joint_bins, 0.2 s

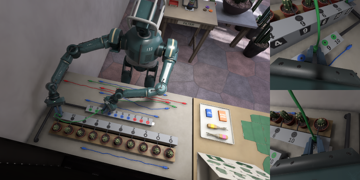R joints 86 59 -105 51 -42 41 -56, 645 -485 900, 64 31 -70, 43 -90 0, 13. L joints 72 -2 -92 73 -137 47 45, 536 -192 860, 50 -50 -70, -71 -71 1, 13. Torso joints 366. Base. Camera 890 75 1919, -49 -5 -87, -21 98 6

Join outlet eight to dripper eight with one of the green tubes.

128 128 127 128 128 128 129 0 128 128 128 128 128 128 128 1 128 128 128 128
